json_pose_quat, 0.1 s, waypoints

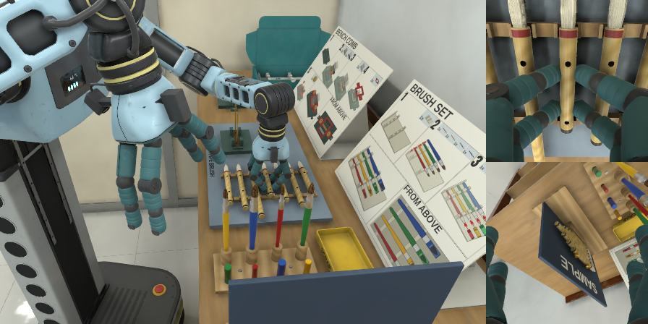R 410 -306 305, 26 0 -97, 33 94 9, 112, tips 19 -66 131, 19 66 131, -19 66 131, -19 -66 131. L 504 66 34, 0 0 -100, 97 25 0, 7, tips 19 12 129, 19 -11 129, -19 -12 130, -19 12 130. Base. Camera 532 -643 583, -11 81 -57, 99 14 2
{"right": {"position": [0.410, -0.306, 0.305], "rotation": [0.130, 0.171, 0.976, 0.023], "gripper": 0.112, "thumb": [0.019, -0.066, 0.131], "index": [0.019, 0.066, 0.131], "middle": [-0.019, 0.066, 0.131], "ring": [-0.019, -0.066, 0.131]}, "left": {"position": [0.504, 0.066, 0.034], "rotation": [0.001, -0.614, -0.789, -0.002], "gripper": 0.007, "thumb": [0.019, 0.012, 0.129], "index": [0.019, -0.011, 0.129], "middle": [-0.019, -0.012, 0.130], "ring": [-0.019, 0.012, 0.130]}, "base": [0.000, 0.000, 0.000]}

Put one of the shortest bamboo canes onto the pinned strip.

{"right": {"position": [0.410, -0.307, 0.305]}, "left": {"position": [0.504, 0.066, 0.036], "rotation": [0.004, -0.617, -0.787, -0.002], "gripper": 0.000, "thumb": [0.019, -0.012, 0.115], "index": [0.019, 0.023, 0.104], "middle": [-0.019, 0.024, 0.104], "ring": [-0.019, -0.023, 0.104]}}
